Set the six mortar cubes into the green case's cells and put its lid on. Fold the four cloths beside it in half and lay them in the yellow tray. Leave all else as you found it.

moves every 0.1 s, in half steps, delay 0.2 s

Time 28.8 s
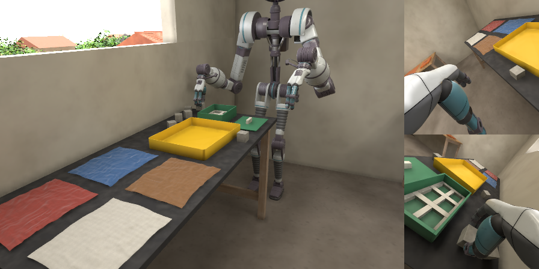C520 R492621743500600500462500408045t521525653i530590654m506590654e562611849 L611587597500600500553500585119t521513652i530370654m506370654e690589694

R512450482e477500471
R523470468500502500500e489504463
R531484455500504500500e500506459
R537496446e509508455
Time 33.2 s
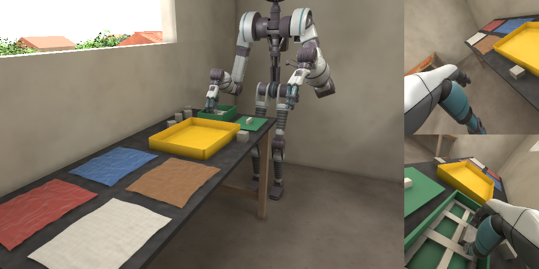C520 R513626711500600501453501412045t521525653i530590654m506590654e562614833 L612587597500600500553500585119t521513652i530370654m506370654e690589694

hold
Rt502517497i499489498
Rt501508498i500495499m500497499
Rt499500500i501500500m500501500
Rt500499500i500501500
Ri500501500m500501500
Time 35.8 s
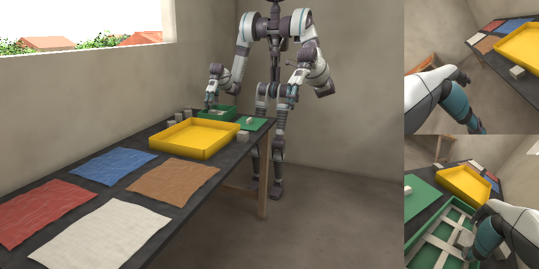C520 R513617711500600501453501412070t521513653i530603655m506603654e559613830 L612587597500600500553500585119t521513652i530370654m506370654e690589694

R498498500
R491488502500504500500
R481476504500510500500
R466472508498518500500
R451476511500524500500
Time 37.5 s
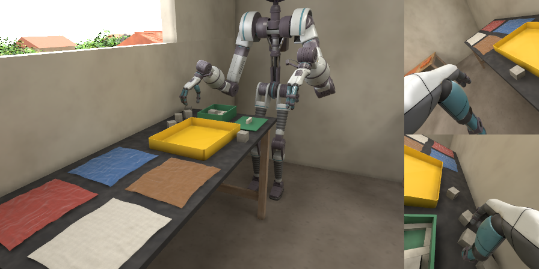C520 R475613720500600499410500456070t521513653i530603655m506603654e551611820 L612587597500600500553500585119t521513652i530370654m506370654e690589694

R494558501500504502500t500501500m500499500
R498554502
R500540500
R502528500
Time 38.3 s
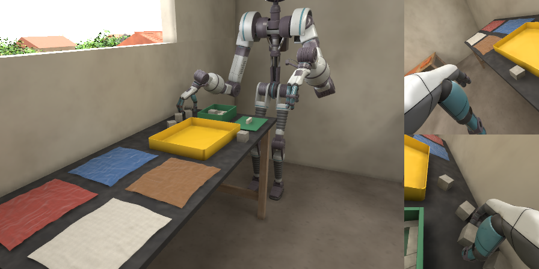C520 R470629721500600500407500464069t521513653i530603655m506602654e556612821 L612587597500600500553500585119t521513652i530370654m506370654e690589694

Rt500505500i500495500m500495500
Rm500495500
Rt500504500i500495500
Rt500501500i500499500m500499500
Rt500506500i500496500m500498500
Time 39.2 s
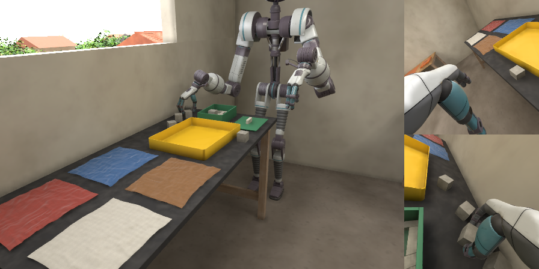C520 R470629721500600500407500464054t521521653i530595655m506596655e556612821 L612587597500600500553500585119t521513652i530370654m506370654e690589694

Rt500504500i500502500m500503500
Rt500502499i500497499m500498499
Rt500507499i500493499m500494499
Rt501512498i500490499m500492499
R500500500t501513498i500491499
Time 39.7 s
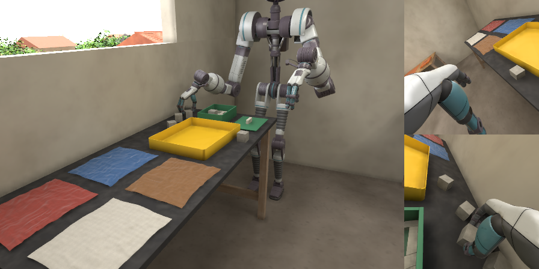C520 R470629721500600500407500464049t522525653i530594655m506594655e556612821 L612587597500600500553500585119t521513652i530370654m506370654e690589694

Rt501514498m500494499
Ri500492499
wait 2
R500484500
R500466500
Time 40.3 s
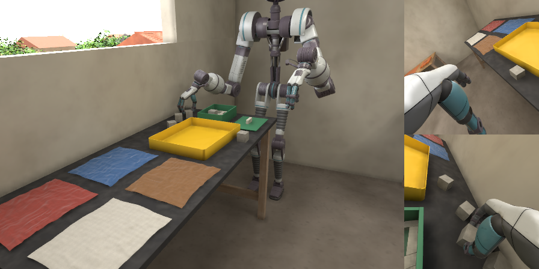C520 R470629721500600500407500464045t522525653i530591655m506591655e556612821 L612587597500600500553500585119t521513652i530370654m506370654e690589694

R500442500
R500428500e473492484
R500422500
R504424499500498500500
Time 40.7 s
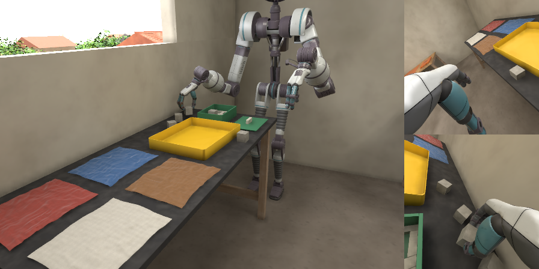C520 R470620721500600499407499464045t522525653i530591655m506591655e554612820 L611587597500600500553500585119t521513652i530370654m506370654e690589694

R518438493500494500500
R533456490500488498500
R552476486502482498500
R567490481502478500500
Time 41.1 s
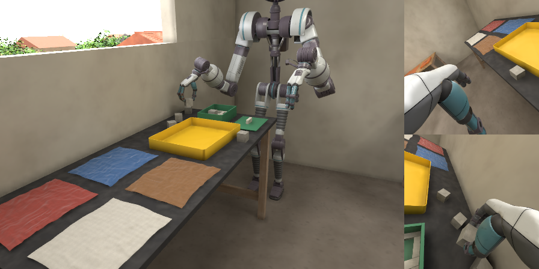C520 R472606720499600499408499462045t522525653i530591655m506591655e549610816 L611587597500600500553500585119t521513652i530370654m506370654e690589694

R573500480500474500500
R576500478498474500500
R574498478500474498500
R573498480500474498500
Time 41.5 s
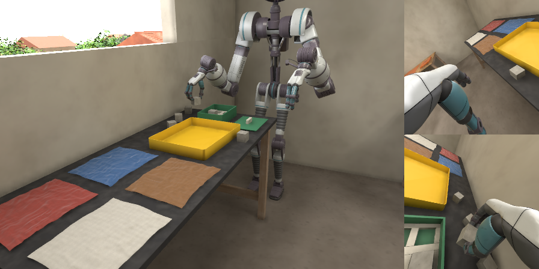C520 R486604716499600500415499447045t522525653i530591655m506591655e551611817 L612587597500600500553500585119t521513652i530370654m506370654e690589694

R571500479500474498500
R573500480500474498500
R574500478500474498500
R573498480500474500500e507502507
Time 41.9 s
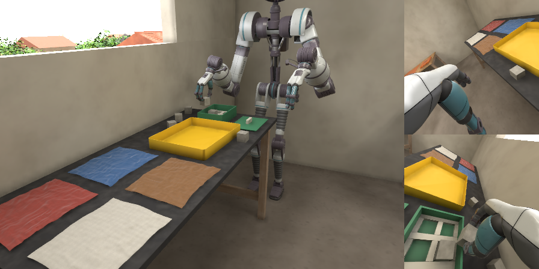C520 R502605711499600500427500431045t522525653i530591655m506591655e555612819 L611587597500600500553500585119t521513652i530370654m506370654e690589694

R573500480500474500500e505502507
R571498479498474498500e501500506
R569502479498476498500e488496510
R561510481500480498500e490498510
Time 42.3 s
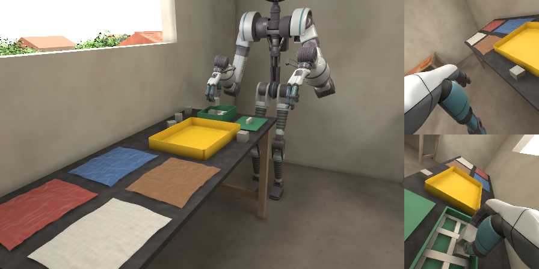C520 R518605707499600500442500419045t522525653i530591655m506591655e556612821 L612587597500600500553500585119t521513652i530370654m506370654e690589694

R543532488500486498500t500514497
R524550494500492498500
R509556498
R502550500498498500500
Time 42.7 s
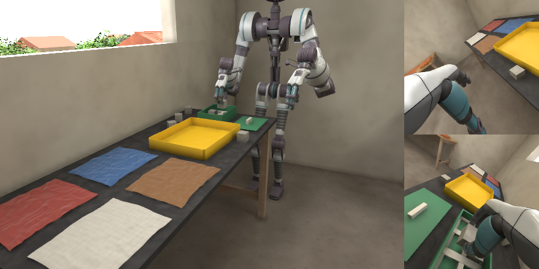C520 R529609703500600500453500412045t522525653i530591655m506591655e556612823 L611587597500600500553500585119t521513652i530370654m506370654e690589694

R500540500
R500528502
R500512500
hold
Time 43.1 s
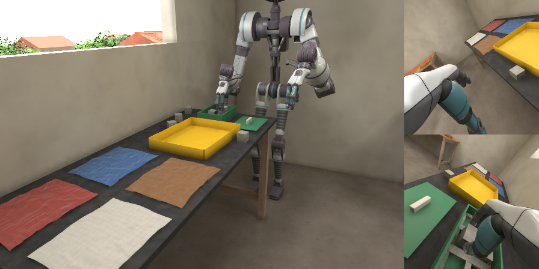C520 R530619703500600500454500411045t522526653i530591655m506591655e559613829 L611587597500600500553500585119t521513652i530370654m506370654e690589694

R500498500
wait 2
R500502498500498500500
R500506498
R500508498500498500500
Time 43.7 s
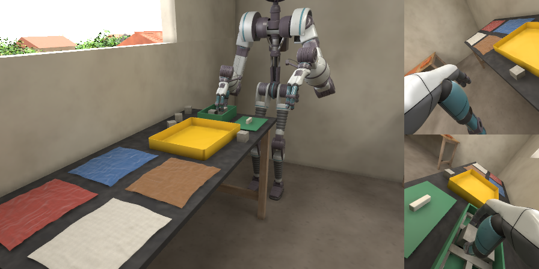C520 R530621703500600500454500411045t522526653i530591655m506591655e559613830 L611587597500600500553500585119t521513652i530370654m506370654e690589694

R500506500
R500506500
R500508500
R500510500
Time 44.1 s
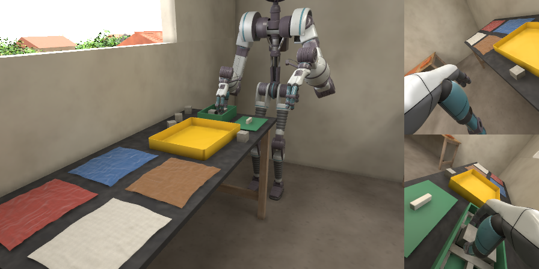C520 R530622703500600500455500410045t522526653i530591655m506591655e559613830 L612587597500600500553500585119t521513652i530370654m506370654e690589694

R500510500
R500510500
R500510500
R500508500
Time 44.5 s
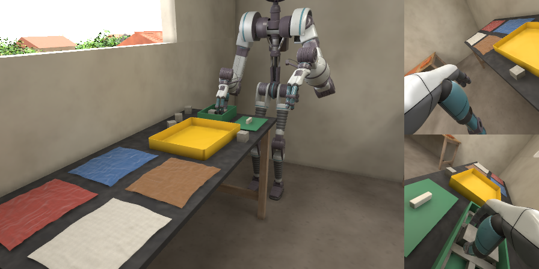C520 R530625703500600500455500410045t522526653i530591655m506591655e560613831 L612587597500600500553500585119t521513652i530370654m506370654e690589694

R500506500
R500504500
R500502500
hold
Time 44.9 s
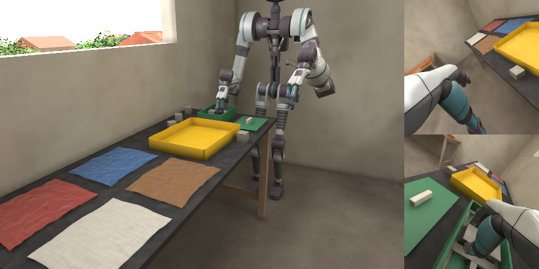C520 R530627703500600500455500410045t522525653i530591655m506591655e560613832 L611587597500600500553500585119t521513652i530370654m506370654e690589694

hold
R500502500t500508499i500495499m500497499
Rt500501500i500499500m500499500
Rt500499500i500501500m500501500
Ri500501500m500501500
Ri500502500m500502500
Rt500499500
Rt500496500i500505500m500504500
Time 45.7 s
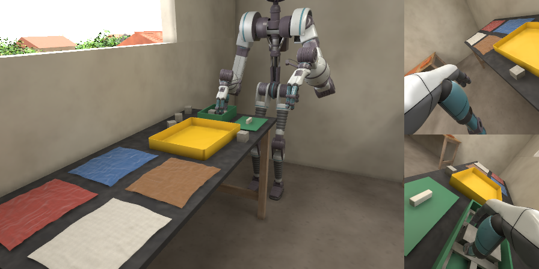C520 R530627703500600500455500410049t521523653i530592655m506592655e560613832 L612587597500600500553500585119t521513652i530370654m506370654e690589694

Rt500495500i500504500m500504500
Rt500497500i500502500
hold
R500494500t500498500i500502500m500502500
R500484500
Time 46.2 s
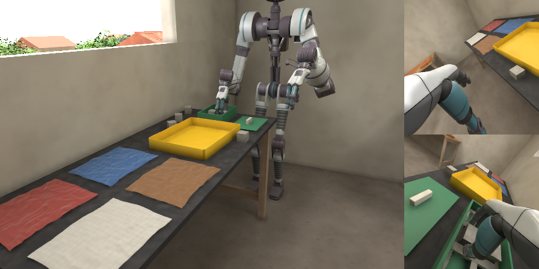C520 R530627703500600500455500410057t521519653i530596655m506597655e560613832 L612587597500600500553500585119t521513652i530370654m506370654e690589694

R500468500m500502500
R500452500t500498500i500502500m500502500
R500452500
R500472500
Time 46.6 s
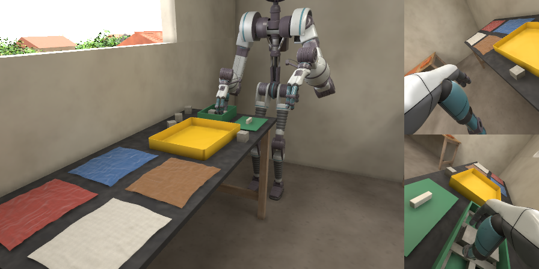C520 R530625703500600500455500410060t521518653i530598655m506598655e560613831 L612587597500600500553500585119t521513652i530370654m506370654e690589694

hold
hold
hold
R493490505500506500500
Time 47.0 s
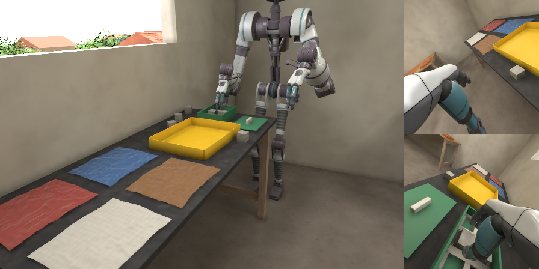C520 R530617703500600500455500410063t521516653i530599655m506600655e558613828 L612587597500600500553500585119t521513652i530370654m506370654e690589694

R481482513500514500500
R467478524500524500500
R455482534500530500500
R447488541500532500500
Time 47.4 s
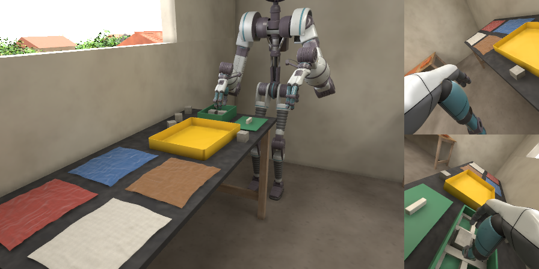C520 R528615704500600500451500413063t521516653i530599655m506600655e558613828 L612587597500600500553500585119t521513652i530370654m506370654e690589694

R442496546502532500500
R440500545502534502500
R438502545502534502500
R438500545500534500500
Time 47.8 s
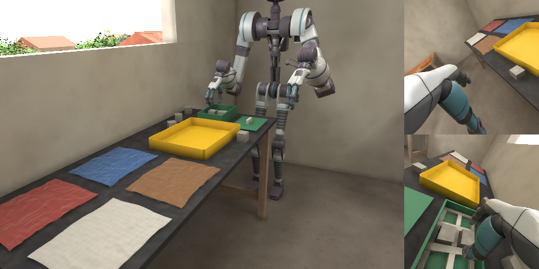C520 R516613714500600500430500428063t521516653i530599655m506600655e561613829 L612587597500600500553500585119t521513652i530370654m506370654e690589694

R438500545500532500500e487496516
R438500545502532502500e480494517
R438500547502534502500e488498508
R440500545502534500500e498500500
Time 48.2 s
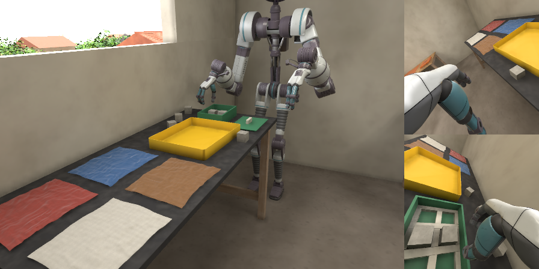C520 R504613722501600499417500445063t521516653i530599655m506600655e562613832 L612587597500600500553500585119t521513652i530370654m506370654e690589694

R440502545502532500500e501500496
R439498543502532502500e488496500
R440502545502532500500e478494506
R438502547502534500500e480496500
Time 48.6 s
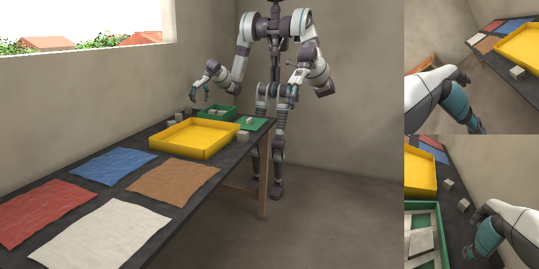C520 R489612733500600499405500470063t521516653i530599655m506600655e560613832 L612587597500600499553501585119t521513652i530370654m506370654e690589694

R438498545500532500500e487498493
R442504544500532500500e492500490
R448508539502528502500
R462528527502520502500
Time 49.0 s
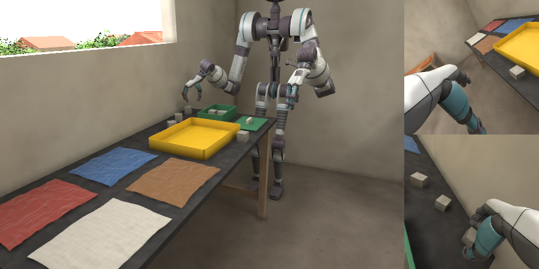C520 R476613744501600499400501493063t521516653i530599655m506600655e557612833 L611587598500600500553500585119t521513652i530370654m506370654e690589694

R477548516502512500500
R490558508502506500500
R497554504
R500542500
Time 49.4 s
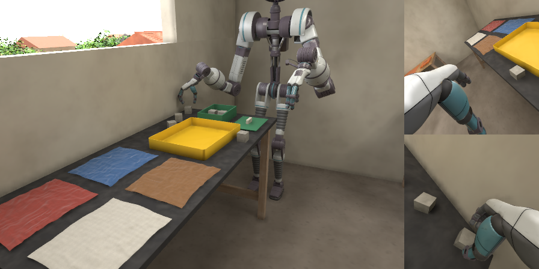C520 R469620749501600500400501507063t521516653i530599655m506600655e557613832 L612587597500600500553500585119t521513652i530370654m506370654e690589694

R500528498
R500516500
hold
R500500500
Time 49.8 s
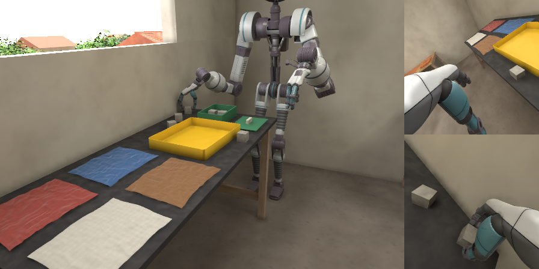C520 R469628749500600500400500507063t521516653i530599655m506600655e561613834 L612587597500600500553500585119t521513652i530370654m506370654e690589694

hold
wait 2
Rt500504500i500496500m500496500
R500498500i500498500m500498500
Rt500508499i500496499m500497499
